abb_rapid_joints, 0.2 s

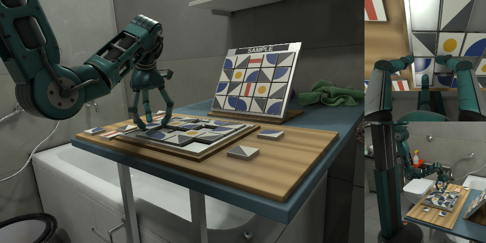R joints -10 7 115 33 -96 133, 424 119 49, 2 0 -100, -38 -93 0, 53, tips 0 -35 153, 30 17 152, -30 17 152. Torso joints 732. Base. Camera 43 -473 211, 62 75 -24, 75 -65 -8
MoveAbsJ [-10.0,7.0,114.5,32.8,-95.6,132.6], vmax, fine, tool0;
g_MoveTo 53.0;
Set_thumb [0.0,-35.3,152.5];
Set_index [30.1,17.4,152.3];
Set_middle [-29.8,17.2,152.3];
Set_torso [732.4];
Set_base [0.0,0.0,0.0];

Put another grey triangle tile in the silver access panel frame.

MoveAbsJ [-10.7,8.2,114.4,32.6,-96.2,133.8], vmax, fine, tool0;
g_MoveTo 53.2;
Set_thumb [0.0,-35.3,152.6];
Set_index [30.7,17.3,152.8];
Set_middle [-30.3,17.2,152.4];
